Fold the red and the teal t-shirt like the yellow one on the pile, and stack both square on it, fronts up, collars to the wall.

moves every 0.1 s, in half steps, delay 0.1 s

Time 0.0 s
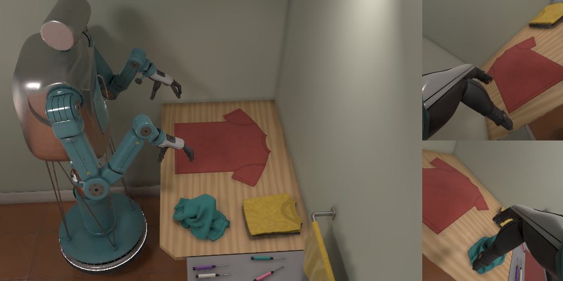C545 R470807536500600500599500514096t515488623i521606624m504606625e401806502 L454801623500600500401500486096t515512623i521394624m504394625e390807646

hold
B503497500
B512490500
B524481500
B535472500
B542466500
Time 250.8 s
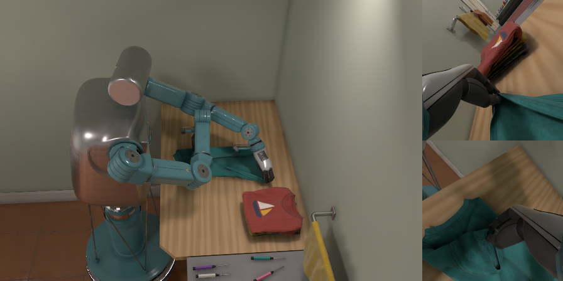C545 R489855586503588453484547587000t516542623i522556625m504554623e491811518 L566855552523596486458523588000t516464626i520449626m505450626e484801612

hold
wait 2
L499492502498500499500
L499484506496500500500
L499478509494500499500
L499476511492500498500
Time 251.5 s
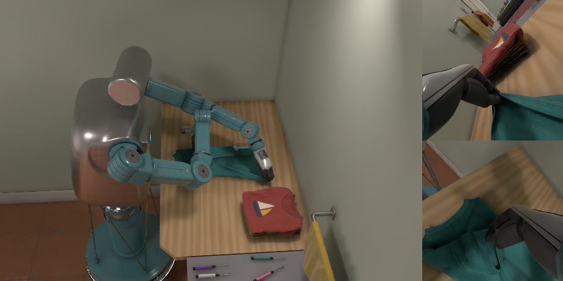C545 R489855586503588453484547587000t516542623i522556625m504554623e491811518 L565853552523596484458525587000t516464626i521449626m505450626e484801615

L499476513491498499500
L498476515491498499500
L498476520491500499500
L498478524491500499500
L497482526489500499500
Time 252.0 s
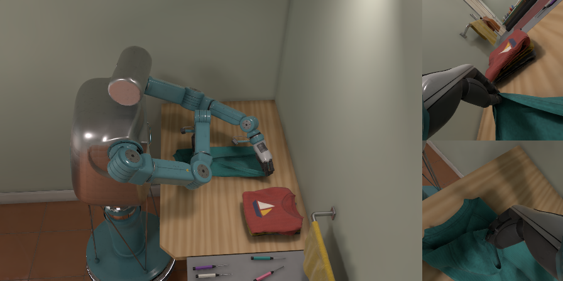C545 R489855586503588453484547587000t516542623i522556625m504554623e491811518 L565847556525594477457532585000t516464626i521449626m505450626e483802623

L497486526489500499500
L497490526491500499500
L498492524490500501500
L500496521491502499500
L501498519493500500500
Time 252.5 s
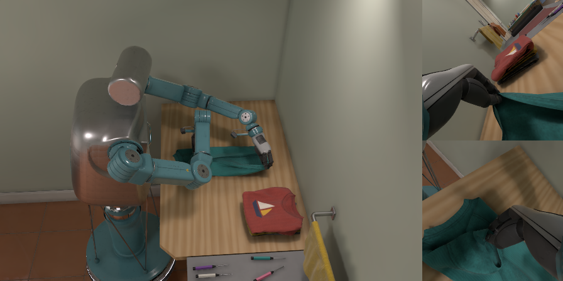C545 R489855586503588453484547587000t516542623i522556625m504554623e491811518 L564843562525592469457539581000t516464626i521449626m505450626e480805629

L500498512
hold
hold
hold
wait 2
L501498503498504499500
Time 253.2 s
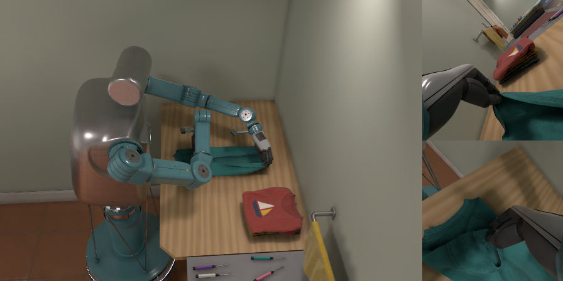C545 R489855586503588453484547587000t516542623i522556625m504554623e491811518 L564843564525591467457541581000t516464626i521449626m505450626e480805630

L499494506498506496500
L499494511498508496500
L498494515498508496500
L499498518498510496500
L500500521498510496500
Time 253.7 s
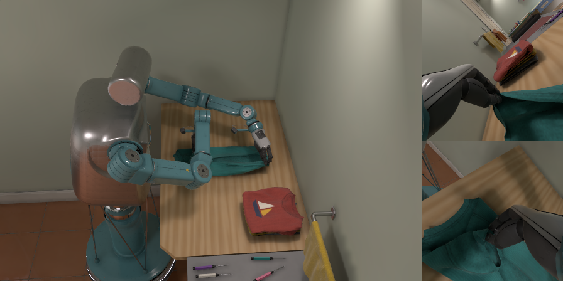C545 R489855586503588453484547587000t516542623i522556625m504554623e491811518 L564842567525590464463544582000t516464626i521449626m505450626e480806630

L499500522498510496500
L498500524498510496500
L498506531497506498500
L499510534494502499500
L498518536493500500500
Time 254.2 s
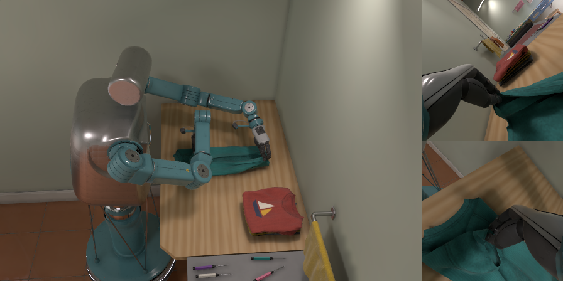C545 R489855586503588453484547587000t516542623i522556625m504554623e491811518 L564842573525588459471547583000t516464626i521448626m505450626e479806631

L497522533493500500500
L497526529496500500500
L499526522
L501524519498500499500
L500524516
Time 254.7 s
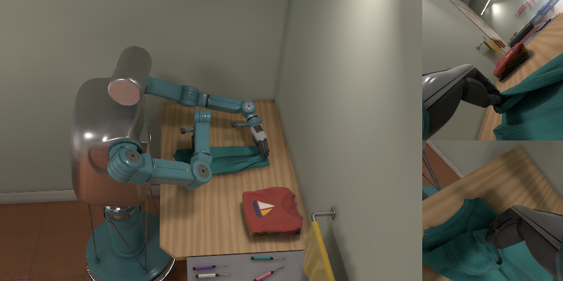C545 R489855586503588453484547587000t516542623i522556625m504554623e491811518 L563848581525586455471551581000t516463626i521448626m505450626e478807631

L500524512
L499522509
L500512504499500502500
hold
L500500500
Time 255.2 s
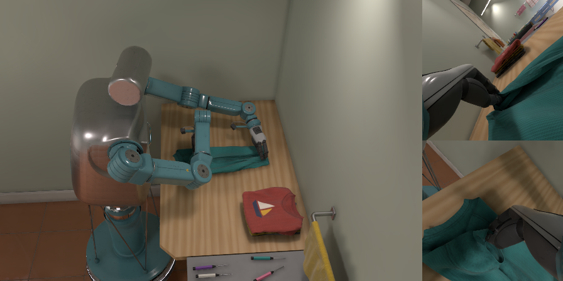C545 R489855586503588453484547587000t516542623i522556625m504554623e491811518 L563853583525585454471552580000t516463626i521448626m505450626e479807629

L500502500
hold
hold
hold
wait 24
L500490496500498500500
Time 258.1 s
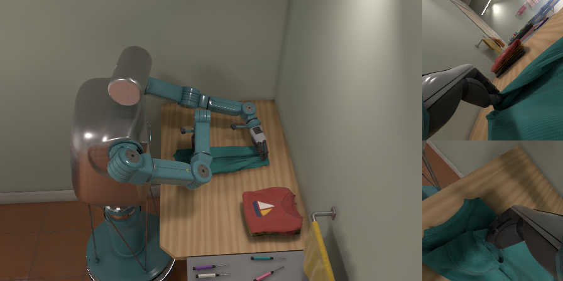C545 R489855586503588453484547587000t516542623i522556625m504554623e491811518 L563853583525585454471552581000t516463626i521448626m505450626e479807629

L501482489502496501500
L502478485503494502500
L501476482505492503500e492500523
L500476477504492505500
L500478477504492505500
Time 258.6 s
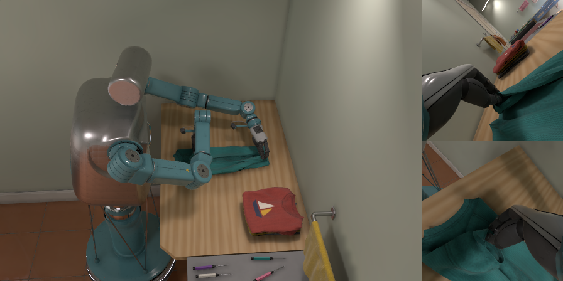C545 R489855586503588453484547587000t516542623i522556625m504554623e491811518 L564848580525587458466549580000t516463626i521448626m505450626e477808633

L502482473504490505500
L503486474505490503500
L503492470508494502500
L502498464511496501500
L502500460511498501500
